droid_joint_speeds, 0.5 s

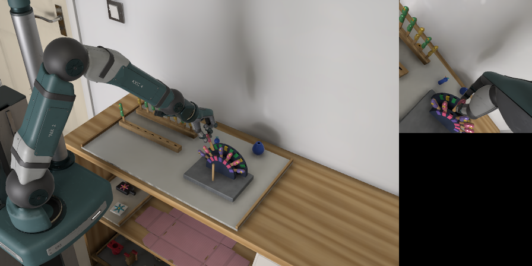R joints -72 21 115 0 -19, 228 540 161, 23 8 -97, 4 100 9, 1, tips 15 35 125, 16 58 126, 6 44 73. Torso joints 596. Base. Camera 873 -405 1075, -46 64 -62, 81 58 0

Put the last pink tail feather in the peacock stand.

[0.01, 0.04, 0.01, -0.07, -0.01, 1.00, 0.000, 0.000, 0.000, 0.000, 0.000, 0.000, 0.000, 0.000, 0.000, 0.000, 0.000, 0.000, 0.000]
